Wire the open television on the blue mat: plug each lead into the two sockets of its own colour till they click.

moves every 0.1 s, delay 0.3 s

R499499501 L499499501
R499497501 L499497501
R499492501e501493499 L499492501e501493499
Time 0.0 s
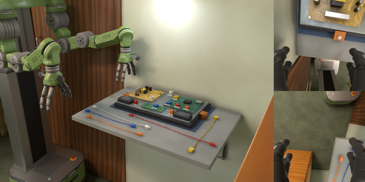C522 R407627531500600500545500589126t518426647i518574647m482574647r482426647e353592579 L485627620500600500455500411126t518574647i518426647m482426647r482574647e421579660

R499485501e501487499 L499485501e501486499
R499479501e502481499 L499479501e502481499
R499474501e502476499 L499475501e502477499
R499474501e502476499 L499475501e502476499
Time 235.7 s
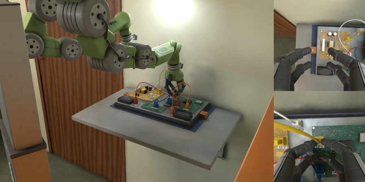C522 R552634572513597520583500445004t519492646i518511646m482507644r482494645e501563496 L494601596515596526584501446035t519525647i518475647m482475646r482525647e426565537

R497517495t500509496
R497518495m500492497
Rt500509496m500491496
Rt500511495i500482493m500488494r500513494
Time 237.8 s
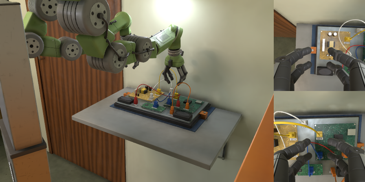C522 R551614570510598515583500445036t519474646i518526647m482526647r482474647e501556496 L494601596515596525584501446035t519525647i518475647m482475646r482525647e425565537

R481469474
R479477472499500501500
R479483472498500502500
R481489474
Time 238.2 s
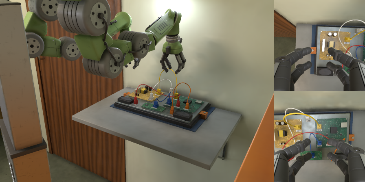C522 R546597562510599514583500445036t519474646i518526647m482526647r482474647e497551491 L494601596515596525584501446035t519525647i518475647m482475646r482525647e425565537

R483493478
R487496483498500501500e493503489
R490498488e496503494
Re499502498
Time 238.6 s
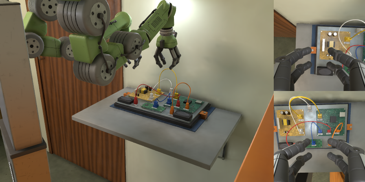C522 R537588551509599513583500445036t519474646i518526647m482526647r482474647e491550482 L494601596515596525584501446035t519525647i518475647m482475646r482525647e426565537

R498500498
hold
hold
hold
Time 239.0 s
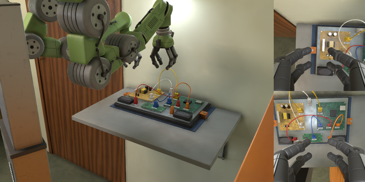C522 R533587546508599512583500445036t519474646i518526647m482526647r482474647e488552479 L494601596515596526584501446035t519525647i518475647m482475646r482525647e426566537

hold
hold
hold
hold
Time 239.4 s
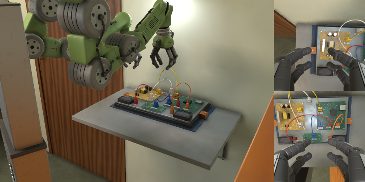C522 R533588546508599511583500445036t519474646i518526647m482526647r482474647e488551479 L494601596515596526584501446035t519525647i518475647m482475646r482525647e426566537

hold
hold
hold
hold
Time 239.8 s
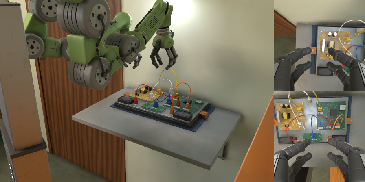C522 R533588546508599511583500445036t519474646i518526647m482526647r482474647e488551479 L494601596515596526584501446035t519525647i518475647m482475646r482525647e426566537

hold
hold
hold
hold
